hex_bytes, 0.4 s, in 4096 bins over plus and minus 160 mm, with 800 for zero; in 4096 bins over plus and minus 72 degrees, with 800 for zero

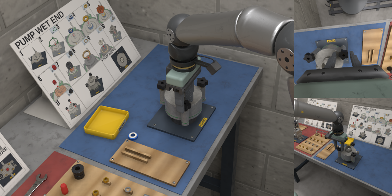R 45 737 890, 0 100 0, -51 0 -86, 44. Camera 1714, -5 62 78, 100 8 0

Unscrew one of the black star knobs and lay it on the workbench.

7FE80480B7F9803804D52
